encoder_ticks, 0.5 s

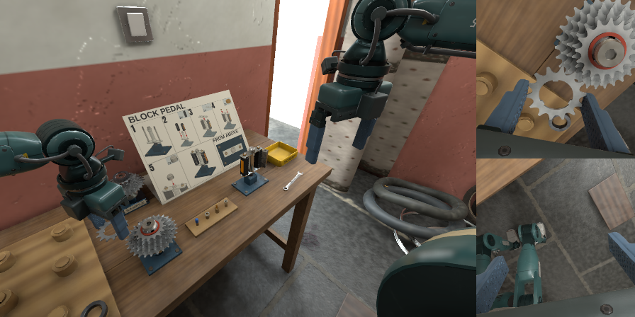R joints -6 116 27 117 -58 95 -144, 335 -344 304, 0 0 -100, 0 -100 0, 110. L joints 102 27 -104 93 -80 82 18, 476 94 141, 0 1 -100, -72 -69 -1, 58. Torso joints 362. Base. Camera 110 -36 508, 75 -34 -56, -41 -91 0
1980,3366,2352,3376,1386,3125,406,110,3211,2351,864,3111,1137,2975,2256,58,362,0,0,2048

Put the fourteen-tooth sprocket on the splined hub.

1980,3366,2352,3377,1387,3125,406,110,3182,2225,883,3034,1129,2971,2187,48,362,0,0,2048
